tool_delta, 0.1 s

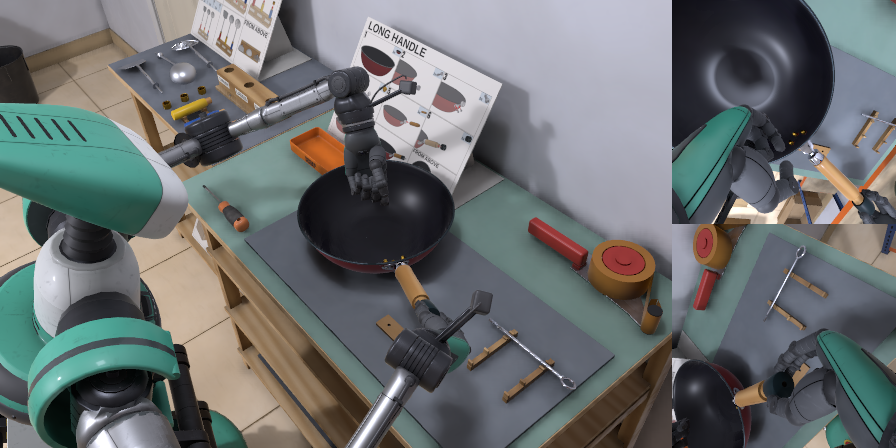R 83 789 630, -21 31 93, 62 77 -12, 25, tips 15 24 125, 24 64 125, 7 66 125, -10 43 56, -22 42 51. L 26 766 874, 16 37 -91, -5 -92 -39, 5, tips 18 -32 107, 18 -62 108, 6 -44 74, -10 -41 66, -21 -39 60. Base. Camera 952, -5 68 73, 100 8 0

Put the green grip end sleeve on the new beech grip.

R500500507500500500485t501515496i499493498m500491497r500500500l500500500 L500500500500500500499t500500500i500500500m500500500r500501500l500500500 B500500500
